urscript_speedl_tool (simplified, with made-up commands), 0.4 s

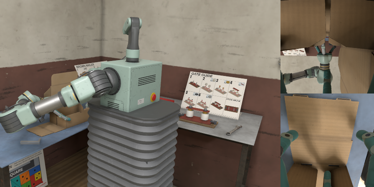R -271 561 1643, 2 100 3, 49 2 -87, 131, tips 0 -73 146, 63 36 147, -65 38 146. L -425 494 1445, 52 41 75, -83 46 32, 142, tips 0 95 138, 80 -46 140, -45 -26 152. Base. Camera 590, 1 25 97, 100 -6 0

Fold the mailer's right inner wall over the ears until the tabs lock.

right: speedl(in_tool([0.057, -0.018, -0.005, 0.01, 0.00, 0.04]), a=5)
right: rq_move(21)
right: set_thumb([0.000, 0.000, 0.000])
right: set_index([0.000, 0.000, 0.000])
right: set_middle([0.002, -0.003, 0.001])
left: speedl(in_tool([-0.001, -0.001, 0.002, 0.00, 0.00, 0.00]), a=5)
left: rq_move(26)
left: set_thumb([0.000, -0.003, 0.000])
left: set_index([0.000, 0.000, 0.000])
left: set_middle([0.000, 0.000, 0.000])
set_base([0.000, 0.000, 0.000])
